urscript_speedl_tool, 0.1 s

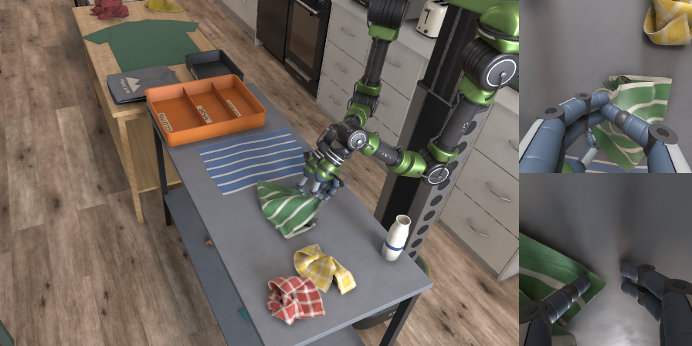R 248 1066 1142, -1 100 -1, 90 1 43, 34, tips 0 -26 146, 12 25 147, -12 25 147. L 258 954 997, 0 100 0, -87 0 -49, 0, tips 0 3 141, 12 -5 144, -12 -6 144. Base. Camera 1083, 4 65 76, 100 -5 0

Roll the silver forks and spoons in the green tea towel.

speedl(in_tool([0.023, 0.049, -0.004, 0.00, 0.00, 0.00]), a=5) # right
rq_move(186) # right
set_thumb([0.000, 0.000, 0.000]) # right
set_index([0.000, 0.000, 0.000]) # right
set_middle([0.000, 0.000, 0.000]) # right
speedl(in_tool([-0.005, -0.012, 0.008, 0.00, 0.00, 0.00]), a=5) # left
rq_move(255) # left
set_thumb([0.000, 0.000, 0.000]) # left
set_index([0.000, 0.000, 0.000]) # left
set_middle([0.000, 0.000, 0.000]) # left
set_base([0.000, 0.000, 0.00])
